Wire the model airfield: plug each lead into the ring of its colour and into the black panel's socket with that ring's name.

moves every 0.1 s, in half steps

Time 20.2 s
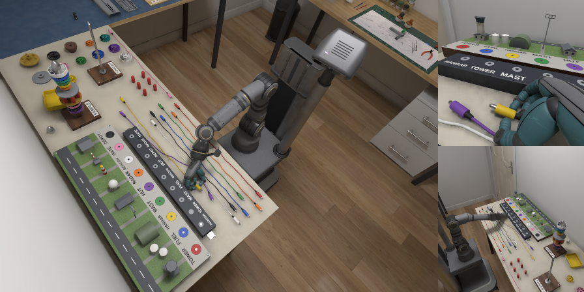C557 R515749360538577448420499440006t516526590i515553591m505536562e574695451

Rt499504500m500501500
R499508498t499504500i501495500
Rt499504500i500500499
Rt499499500i500499500
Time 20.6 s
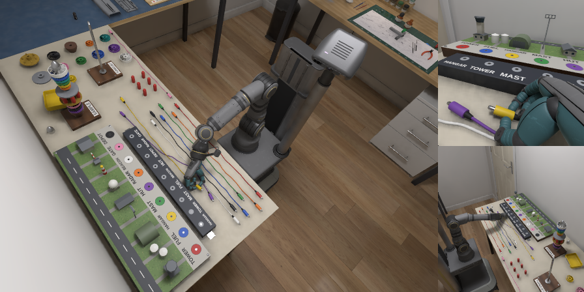C557 R515749360538577448420499440003t516528591i515550592m505537562e574695450

Rt499501499i500497499
Rt499503498i501495498m500500497
hold
Rt499504498
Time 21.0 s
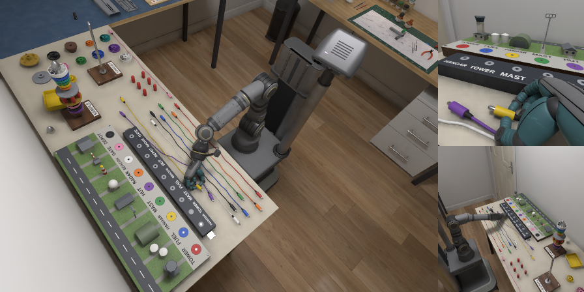C557 R515749360538577449420500440002t516528590i516549591m505537559e574695450

Ri500496499m500500497
hold
Rm500500497
hold
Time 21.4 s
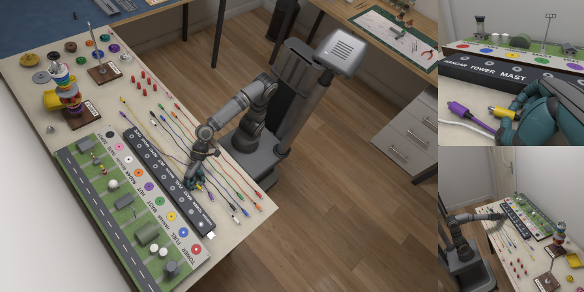C557 R515749360538577449420500440002t516528590i515548591m505537556e574695450

Rm500500498
hold
Rm500500498
R499496498t500507498i501494498m500501498
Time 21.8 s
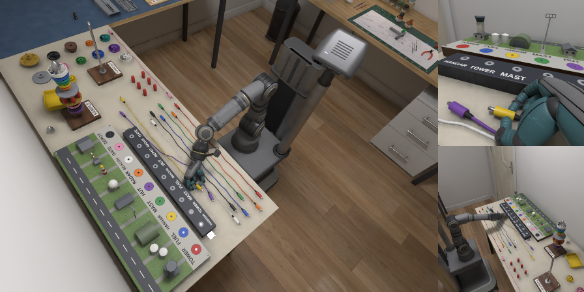C557 R515749360538577449420500440002t516528590i515548591m505537554e574695450

R499478498501498502500t500508497i501493497
R498460497506496508500t500509497
R497450492508494516500t500506498i501495498
R495450489512492525500t500503499i501497499
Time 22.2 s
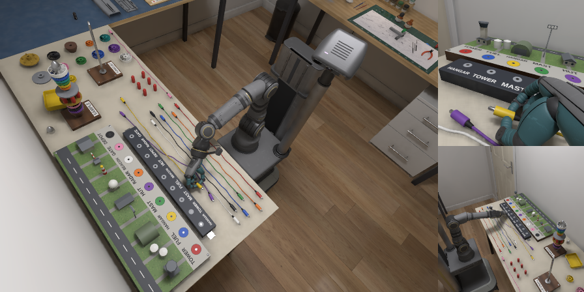C557 R515744359536580452421498438002t515529590i515548591m505538553e575695451

R494454487514490532500
R493456483515488536500m500500501
R492458481516488538500
R490460478517488539500
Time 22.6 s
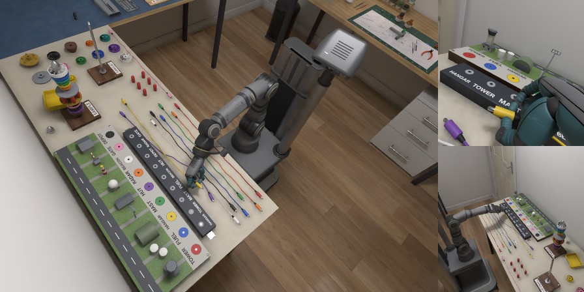C557 R513736356519591463428487432002t515528590i516548592m505538554e575695450

R489460476518488538500
R488462475518488538500
R487464473518488538500
R484466470517488539500
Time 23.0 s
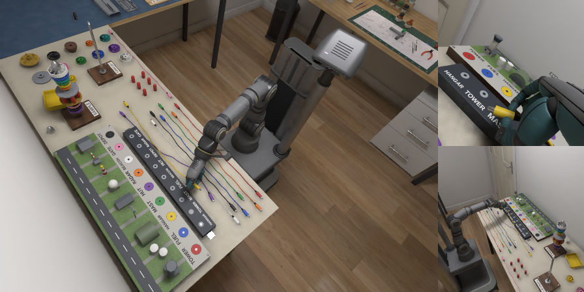C557 R510729352499597474437480425002t515528590i516548592m505538554e574695447

R485468467517486539500
R483470468517486539500
R483470468518488538500
R483470468517488539500
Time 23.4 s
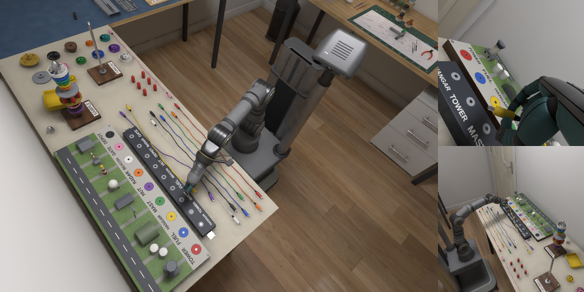C557 R507724347478596484449475418002t515528590i516548592m505538554e571696443

R484472465517488539500
R482472466518488541500
R482472466520488540500
R480474467518488538500t500505498i500496498
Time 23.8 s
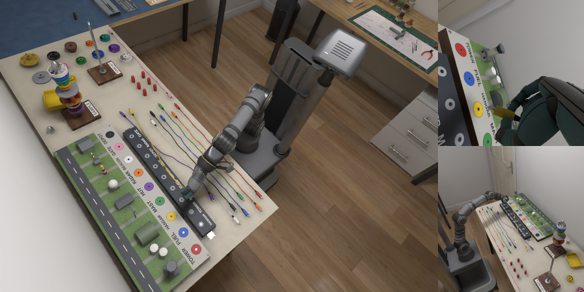C557 R503719341456590493462474411002t515528590i516548592m505538554e569697437

R482478466518486538500t500506497i500495497
R480482467517486539500i501494497m500500499
R480488467517486539500i501495498
R477496470517488539500i501494497
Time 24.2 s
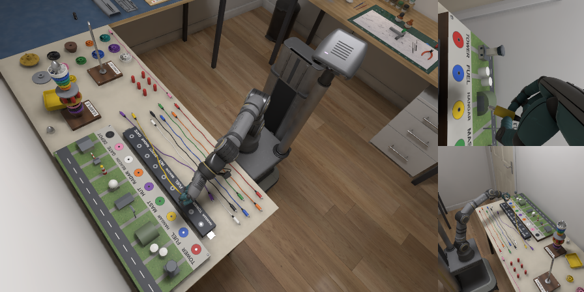C557 R499716335437578498475477406002t515529590i516548591m505538553e567699432

R474510469517488539500t500503499i500497499
R473526470517488539500
R470546474517488537500m500500501
R473562477515488533500i501496498
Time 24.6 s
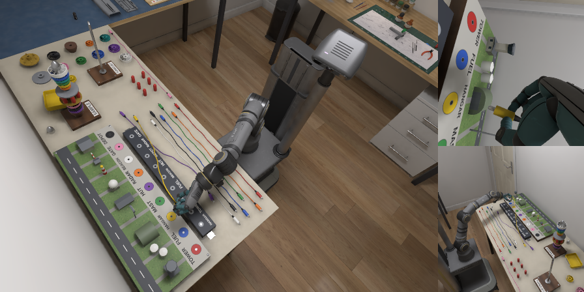C557 R495719331422563500486482403002t515528590i515548592m505538553e566700428

R473566482513490527500
R479564487509492520500
R487554492
R493538497
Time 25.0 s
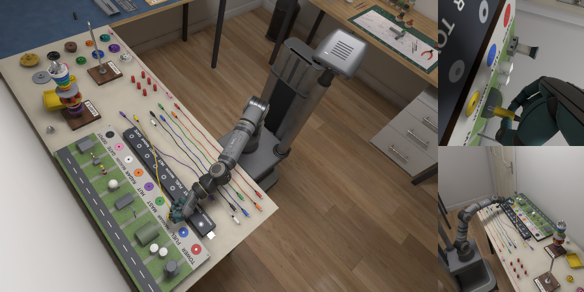C557 R491731328414552499493487401003t515528590i516548592m505538554e566702425

R497522499501500502500
R498508501
hold
hold
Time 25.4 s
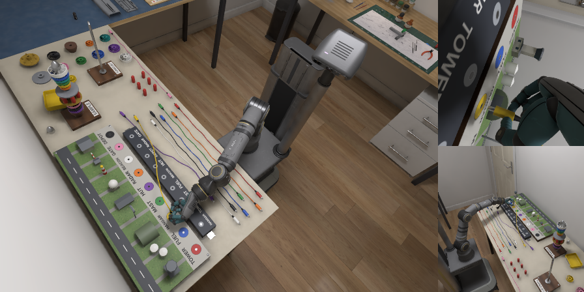C557 R491733328414551500493488401003t515528590i516548592m505538554e566702424

hold
hold
hold
R499498503
hold
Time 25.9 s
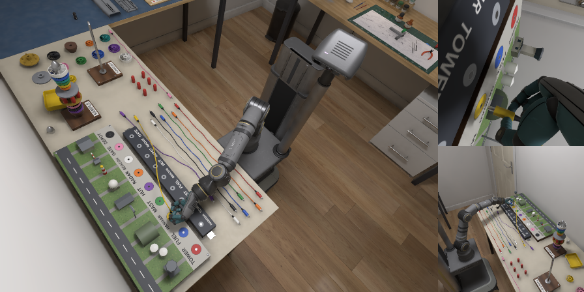C557 R491732328414551500493488401003t515528590i516548592m505538554e566702424

hold
hold
R498502501497500507500
R498506501495500513500
R500510500493500514500
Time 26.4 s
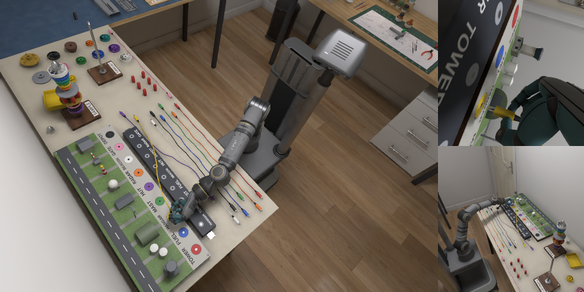C557 R491732328413549499493487401003t515528590i516548592m505538554e567702424

R500512500493500512500
R498510501
R498510501
R497508499
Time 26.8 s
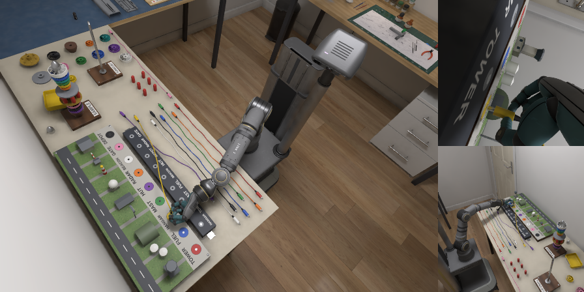C557 R491734328410543498494483402003t515528590i516548592m505538554e568702424

R497508499
R499506498
hold
R503504501t501504498
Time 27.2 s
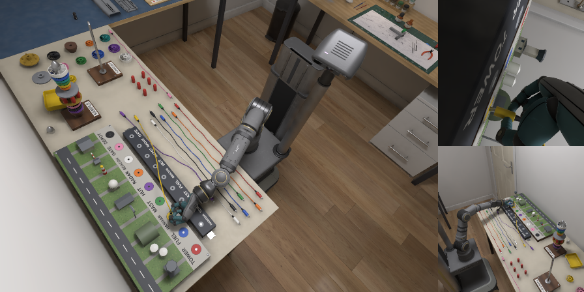C557 R490735328410543498494483402002t515528590i516548592m505538554e568702423

R502504503t502505498i501495498
R501504504t502506498i501494497m500500499
R496504505t502507497
R492504503i501493496
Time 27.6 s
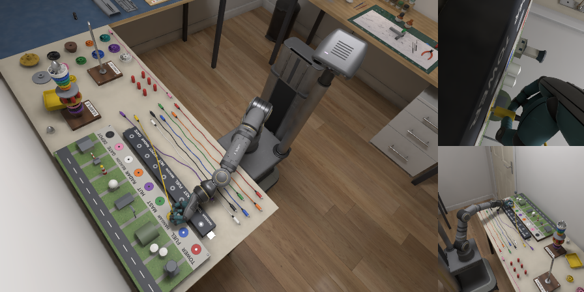C557 R491736328410543498494483402002t515529590i516548592m505538553e569702424

R490504499t501508497i501492496
R492504496
R498504494
R503504498t502508497
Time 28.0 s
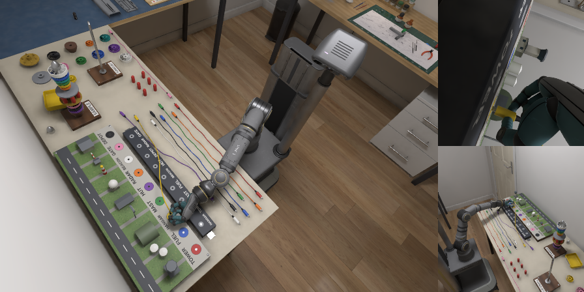C557 R490736328410544498494483402001t514529590i515548591m505538553e568702423

R504504502
hold
R496504501
hold
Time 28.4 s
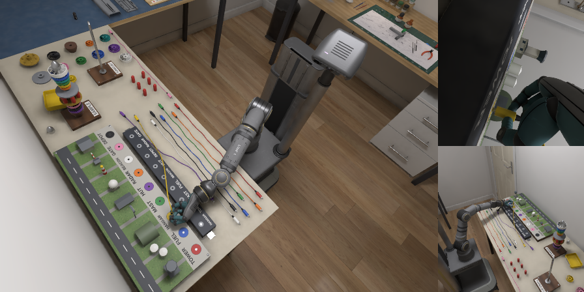C557 R491736328410543498494483402001t514529590i515548591m505538553e568702423

hold
hold
R498504504t503510495i502490494
R499506506t504518490i504483489m500499501
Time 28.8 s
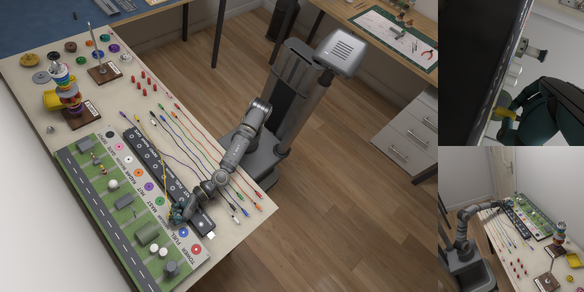C557 R490736328410543498494483402001t514529590i515548591m505538553e568702423

R499510503t505523484i506479483
R499510498
R498512494t504524484i505479483m500501499
R497512492i505479484
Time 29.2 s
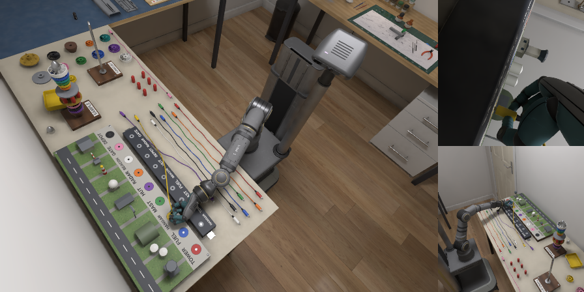C557 R491737328410543498494483402000t514530590i516547590m505537553e568702423

R495512496t505523484
R494510502
R497508507
R498508508
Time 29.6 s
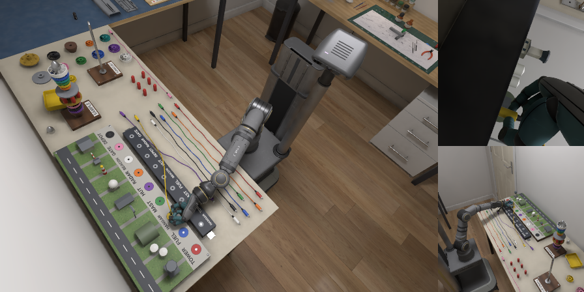C557 R490738328410543498494483402000t513531590i516548590m505538553e568702423

R501510504
R501510502
R500512500
R497512499
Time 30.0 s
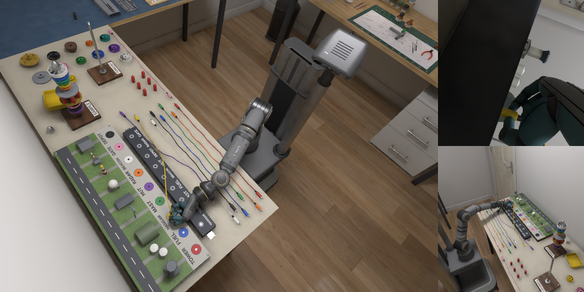C557 R490738328410543498494482402000t513531590i515548591m505538553e568702423

hold
hold
hold
R498504501t506518489i504482489
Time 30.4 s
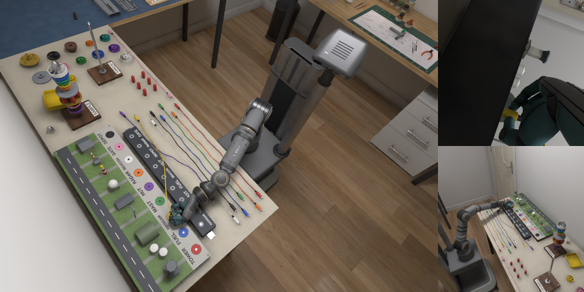C557 R490738328410543498494482402000t512531590i515548591m505538553e568702423

R498498501t502507497i501493497
R498496501t500499500i500499500
R498496501t500499500i500501500
R504494499t500499499i500501499
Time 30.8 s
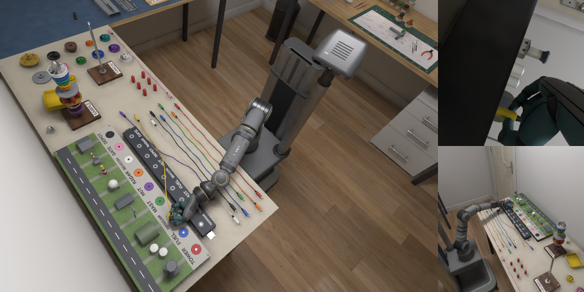C557 R491738328410544498494483402003t512529590i515550592m505538553e568702423

R512492499t500498499i500501499
R523484499t500495500i500505499m500499501
R532476500t501494501i499506500m500499505
R532454505t501496501i499504501
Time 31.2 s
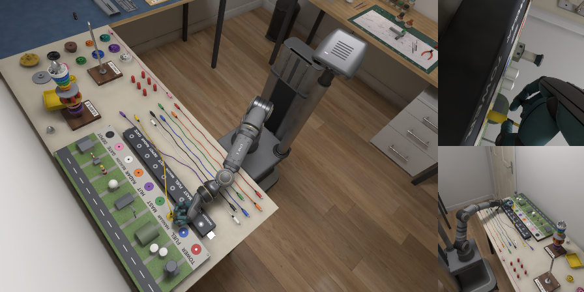C557 R495735328410543498494483402010t513524590i515555591m505537555e569701425

R529432512501502497500t501499500m500500505
R527408523501506497500t501500500m500500505
R525394534499508496500
R506402559500514493500m500500503
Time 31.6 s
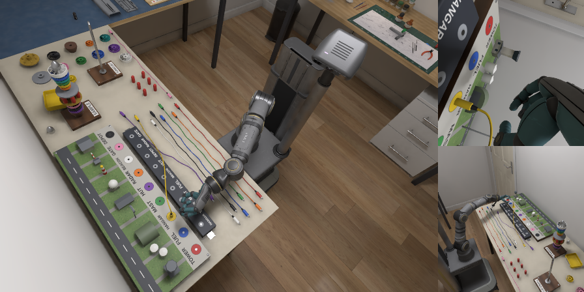C557 R499721331410545500491483402010t514523591i514555592m505537561e571699430

R484422583501518490500
R458452603499524488500
R444476610498526487500t500501500
R434492614498526487500
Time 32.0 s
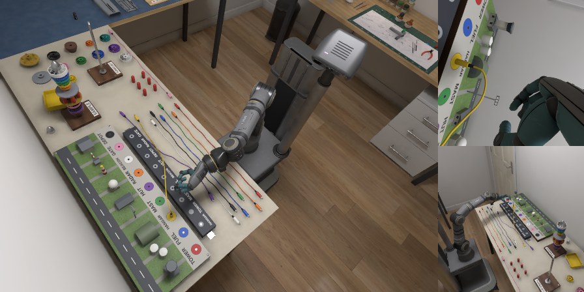C557 R493711350415551512476483404010t514523591i514556592m505537562e572696439

R433498615500526486500
R433500615500526486500i500499500
R433500615500526486500
R431498616498526487500
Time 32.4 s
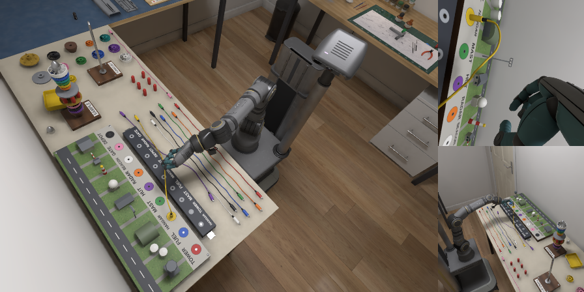C557 R484711368422558523462486409009t514524591i514555592m505537562e573695446

R431498616498526487500
R433498615499526488500
R433498615501526487500
R433500615500526486500
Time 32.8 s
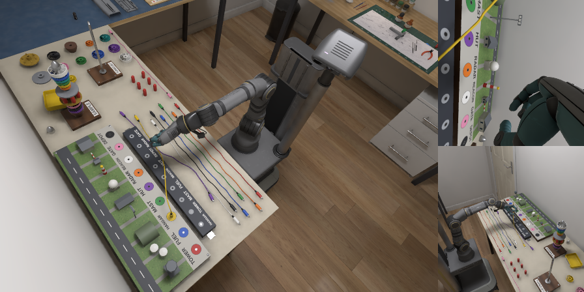C557 R471711392432564536446489417009t514524591i514555592m505537562e573695449

R433502615500526486500
R433512612498526487500t501502499i501497499
R434528610499526488500t500501500i500499500
R438552602499524488500t501503499i501496499
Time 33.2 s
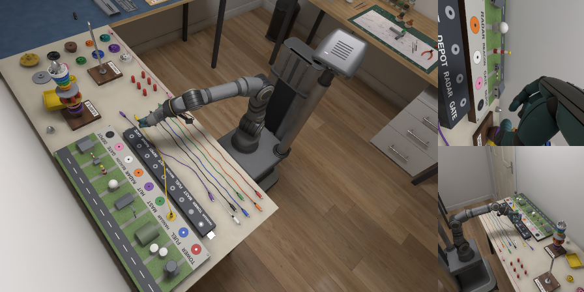C557 R460714412444570545433493426007t514525590i515553591m505537562e570695448

R446570592499524488500t500500501i500501500
R454586579499522488500
R461590567499520488500t500499500
R468584556501516490500
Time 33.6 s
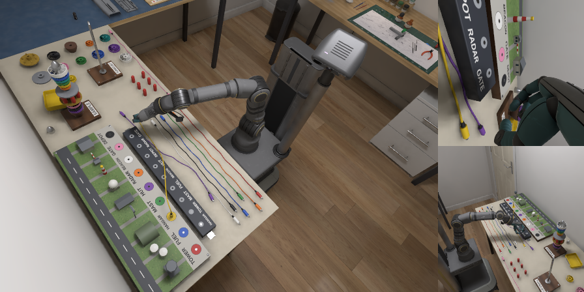C557 R452729426456573551423498436008t515525591i515554591m505537562e567696446

R474570547500514493500
R483546528
hold
hold
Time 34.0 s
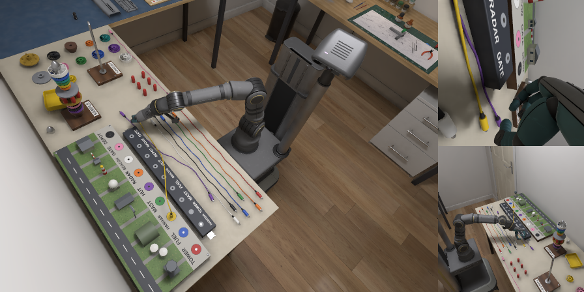C557 R450736431460575553420500440008t515525590i515554591m505537562e564697444

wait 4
R501500497
hold
hold
hold
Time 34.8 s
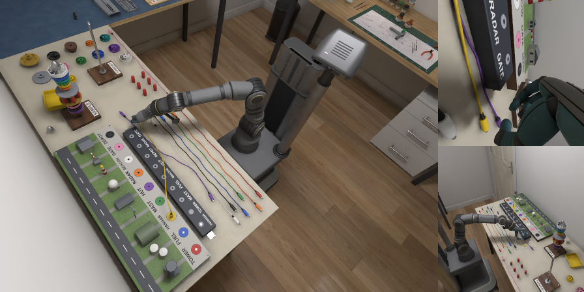C557 R450736431460574553420500440008t515525590i515554591m505537562e564697444

R491512508
R482524519
R476536528500502500500
R475540531
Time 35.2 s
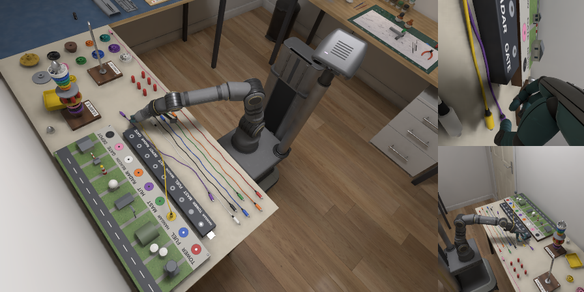C557 R447741434460574553420500440008t515525590i515554591m505537562e562697443

R480542523
R485540517
R491534508
R496526505
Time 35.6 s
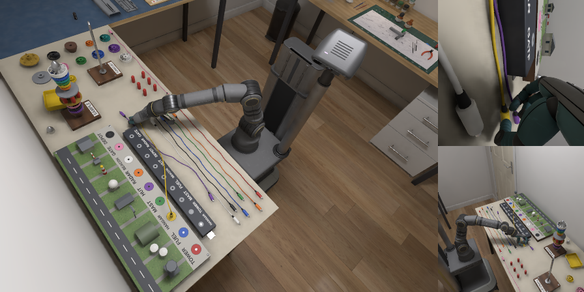C557 R445747437460574554420500440008t515525590i515554591m505537562e560698442

R498516501
hold
hold
Rt500502501i500498501
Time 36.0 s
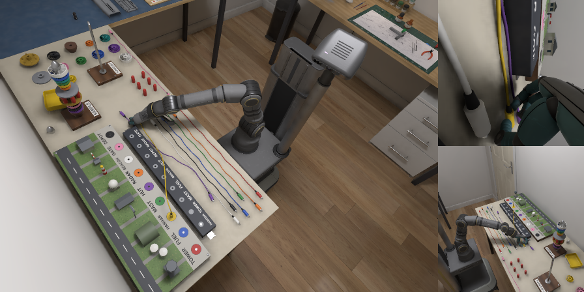C557 R445748437460574553420500440008t514525590i515554591m505537562e559698441

Rt500505501i500496501
hold
Rt501503500i501495500
Rt501502500i501494500
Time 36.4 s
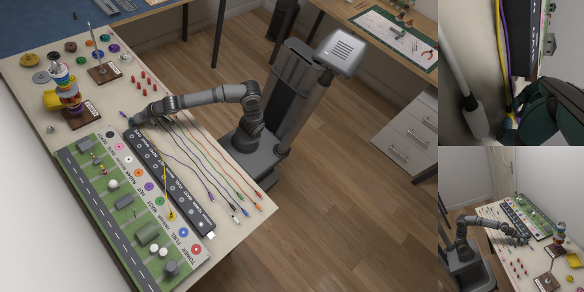C557 R445748437460574553420499440002t514529591i515551592m505537562e559698441

Rt500498499i500499499
Rt501501498i501496498m500500499
Rt501504497i501494497m500500497
hold
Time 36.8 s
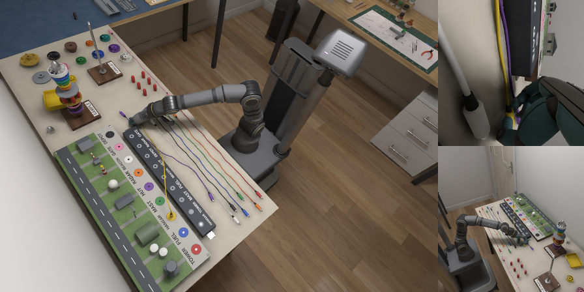C557 R445748437460574553420499440002t515529590i515550591m506537561e559698441

Rm500500497
Rm500500497
hold
Rm500500497
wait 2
R502484499t501506498i501493497m500500498
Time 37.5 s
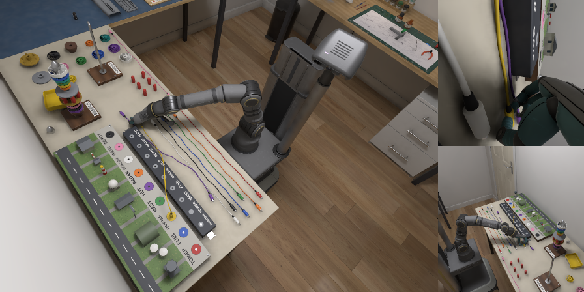C557 R445748437460574553420499440002t515529590i515550591m506537555e559698441

R502462496498502497500t501508497i502492496
R510434486491502494500t501507498i502493497m500501498
R518420476482504491500t501504498i501496498
R526404463474504486500t500503499
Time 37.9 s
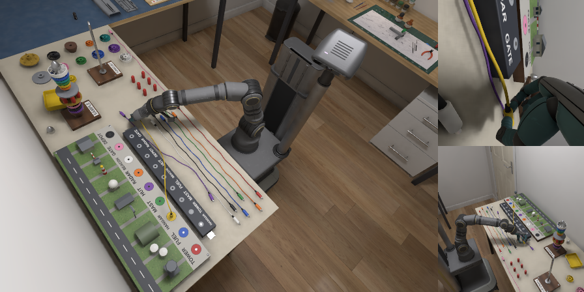C557 R446739435463578550419499441002t515529590i516549592m506538553e560698443

R532394454467504484500
R536388447463506481500i500496498m500499501
R541390443462506480500
R551406432462506480500t500505498i500495498
